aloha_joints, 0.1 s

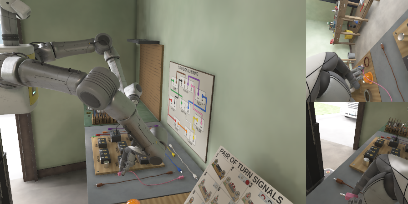R joints 76 59 -124 75 -21 65 77, 491 -299 111, -43 -7 -90, -18 98 1, 0, tips 17 39 134, 17 62 136, 7 47 70, -11 45 62. L joints 101 30 -133 94 43 34 -22, 594 -92 215, 37 -60 -71, 85 52 0, 16, tips 15 -27 134, 17 -73 135, 7 -47 80, -11 -43 72. Torso joints 885. Base. Camera 337 -1220 680, 28 92 -27, 96 -28 3
[1.758, 0.523, -2.320, 1.647, 0.752, 0.593, -0.377, 0.16, 0.015, -0.027, 0.134, 0.017, -0.073, 0.135, 0.007, -0.047, 0.080, -0.011, -0.043, 0.072, 1.319, 1.023, -2.165, 1.313, -0.365, 1.126, 1.343, 0.00, 0.017, 0.039, 0.134, 0.017, 0.062, 0.136, 0.007, 0.047, 0.070, -0.011, 0.045, 0.062, 0.885, 0.000, 0.000, 0.000]

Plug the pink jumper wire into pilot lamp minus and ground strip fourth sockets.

[1.755, 0.512, -2.310, 1.643, 0.756, 0.583, -0.375, 0.12, 0.015, -0.030, 0.134, 0.017, -0.069, 0.134, 0.007, -0.047, 0.080, -0.011, -0.043, 0.071, 1.386, 1.010, -2.148, 1.254, -0.361, 1.183, 1.325, 0.00, 0.018, 0.049, 0.131, 0.018, 0.052, 0.132, 0.007, 0.048, 0.068, -0.011, 0.046, 0.060, 0.885, 0.000, 0.000, 0.000]
